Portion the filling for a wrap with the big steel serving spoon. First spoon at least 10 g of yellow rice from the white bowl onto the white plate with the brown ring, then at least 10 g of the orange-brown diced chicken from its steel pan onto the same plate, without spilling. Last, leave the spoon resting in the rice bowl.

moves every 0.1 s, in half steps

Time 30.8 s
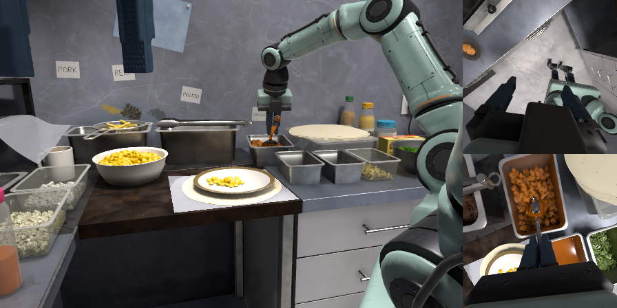C514 R532550506500594533600500500011e580478432 L472501318500600500553500585094e529468276

R498522525522500500500
R498522525522500500500
R498522525524500500500
R498522525524500500500
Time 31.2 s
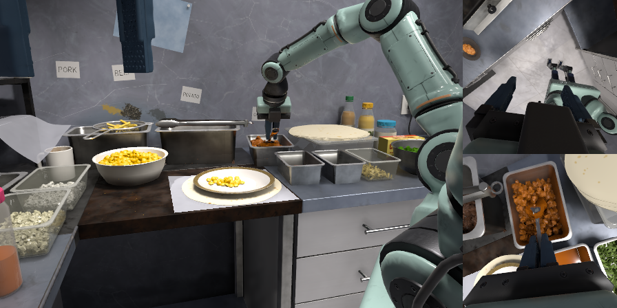C514 R531555510500588547600500500011e580478431 L472501318500600500553500585094e529468276

R500520522524500500500
R500514522524500500500
R499510518526500500500
R498508514528500499500
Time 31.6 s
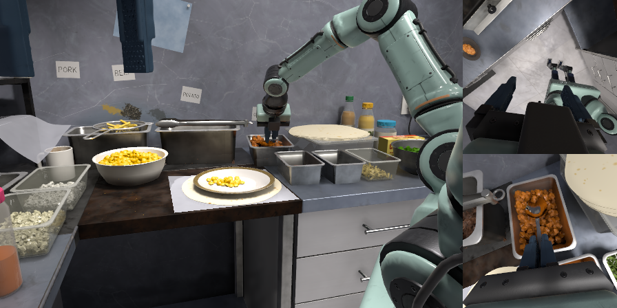C514 R531557514501579561600500499011e578477431 L472501318500600500553500585094e529468276

R499504504528498499500
R499500496528498499500
R500496488530500499500
R499494482530500499500
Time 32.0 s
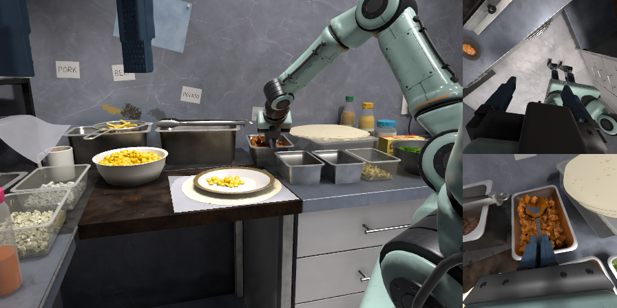C514 R531558513501566575600499500011e577476428 L472501318500600500553500585094e529468276

R498492478528500499500
R500490478524500500500
R502486475522500500500
R500484474518500501500
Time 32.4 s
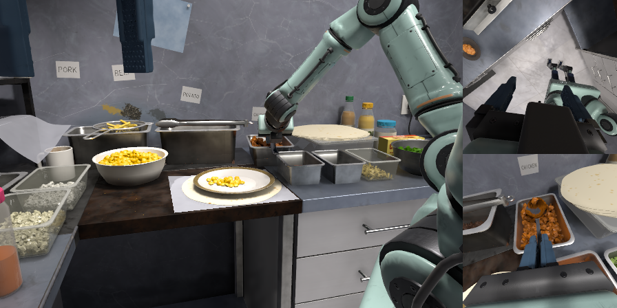C514 R531555509500553585600500500011e577475426 L472501318500600500553500585094e529468276

R498482476514500500500
R499484482510500500500
R500488488
R501494492504500499500
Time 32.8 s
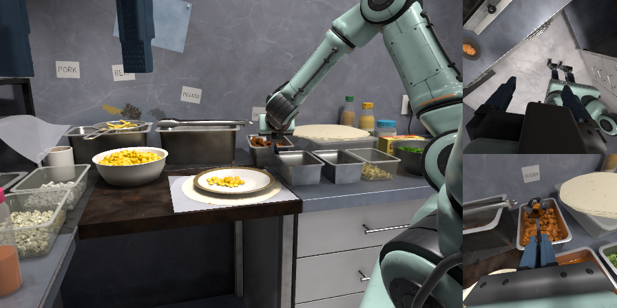C514 R531553505500548588600500500011e578473425 L472501318500600500553500585094e529468276

R501498496
hold
hold
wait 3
R499498496496500501500
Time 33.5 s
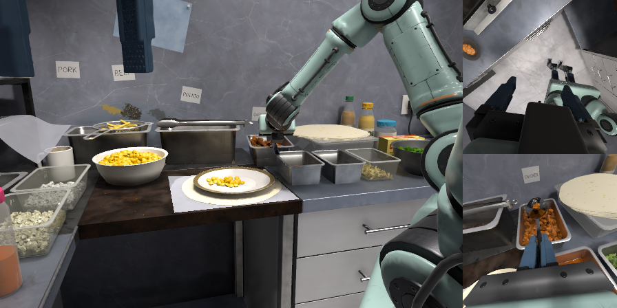C514 R532553505500548588600500500011e578473425 L472501318500600500553500585094e529468276

R501496492492500501500
R504490485484500501500
R507488479476502500500
R506484475467500499500
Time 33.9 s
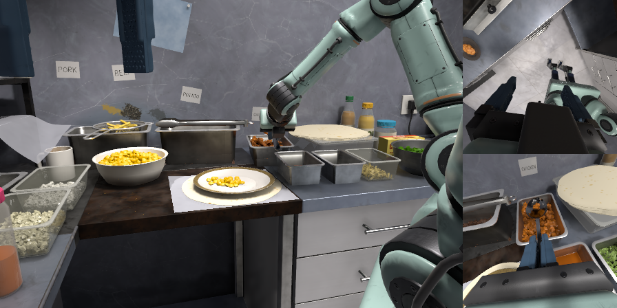C514 R532551502501558581600500499011e581471423 L472501318500600500553500585094e529468276

R506484473462500500500
R508482476460500500500
R509482478458500501500
R507480483458500501500
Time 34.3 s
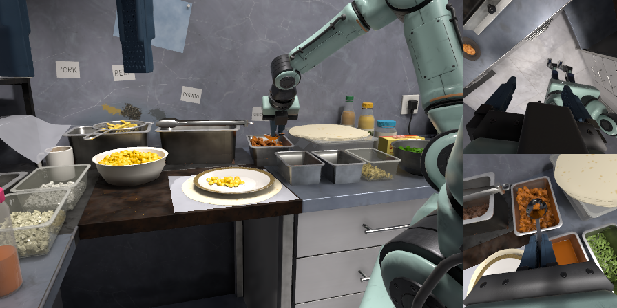C514 R534548497501578563600500500011e587469420 L472501318500600500553500585094e529468276

R506480487458500501500
R505480493458500501500
R506480497458500501500
R504480501458500501500
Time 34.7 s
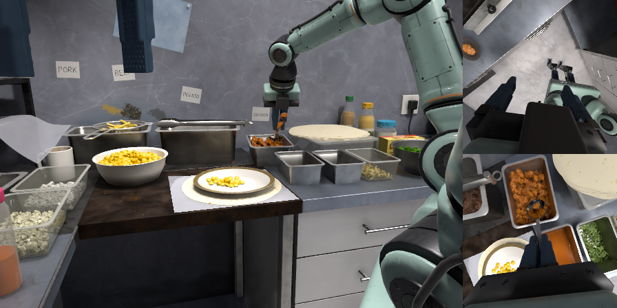C514 R535544496501592539600500499011e586470422 L472501318500600500553500585094e529468276

R503484504460498500500
R501490508464498502500
R502498512470498501500
R505508515478500500500
